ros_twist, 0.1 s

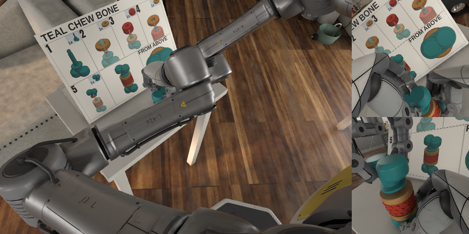R 570 80 19, -35 66 -67, 88 47 0, 12, tips 15 30 134, 16 68 135, 7 48 67, -11 46 60. L 568 84 129, 0 0 -100, -99 -14 0, 30, tips 14 -26 134, 26 -71 136, 6 -73 135, -11 -44 71. Base. Camera 179 313 691, 43 -33 -84, -53 -84 6

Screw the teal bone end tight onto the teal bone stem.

right_twist: {linear: {x: 0.000, y: 0.000, z: 0.000}, angular: {x: 0.00, y: 0.00, z: 0.00}}
right_gripper: {position: 0.000}
right_thumb: {thumb_x: 0.000, thumb_y: 0.000, thumb_z: 0.000}
right_index: {index_x: 0.000, index_y: 0.000, index_z: 0.000}
right_middle: {middle_x: 0.000, middle_y: 0.000, middle_z: 0.000}
right_ring: {ring_x: 0.000, ring_y: 0.000, ring_z: 0.000}
left_twist: {linear: {x: 0.000, y: 0.000, z: 0.000}, angular: {x: 0.00, y: 0.00, z: 0.00}}
left_gripper: {position: 0.014}
left_thumb: {thumb_x: 0.000, thumb_y: 0.000, thumb_z: 0.000}
left_index: {index_x: -0.009, index_y: 0.057, index_z: -0.008}
left_middle: {middle_x: 0.000, middle_y: -0.021, middle_z: -0.008}
left_ring: {ring_x: 0.000, ring_y: 0.000, ring_z: 0.000}
cmd_vel: {linear: {x: 0.000, y: 0.000}, angular: {z: 0.00}}
